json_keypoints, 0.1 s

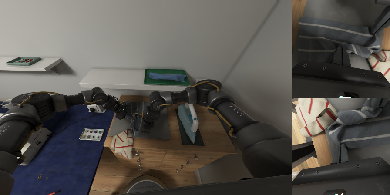R 445 -9 893, 3 27 -96, 99 -11 0, 2. L 557 71 907, 4 -54 -84, -98 15 -14, 2. Base. Head -5 45. Camera 131 -7 1524, 70 -6 -71, -9 -100 0
{"right": {"points": [441.3, -41.6, 1008.4, 434.1, -8.0, 892.9, 455.7, -10.4, 892.9]}, "left": {"points": [551.7, 136.3, 1007.6, 545.9, 72.9, 905.2, 567.4, 69.7, 908.3]}, "base": [0.0, 0.0, 0.000], "head": [-0.087, 0.787]}

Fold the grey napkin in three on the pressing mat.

{"right": {"points": [441.3, -41.6, 1008.4, 433.6, -7.9, 892.9, 456.2, -10.5, 892.9]}, "left": {"points": [550.4, 136.6, 1006.6, 544.1, 73.2, 904.3, 566.5, 69.9, 907.5]}, "base": [0.1, 0.0, 0.000]}
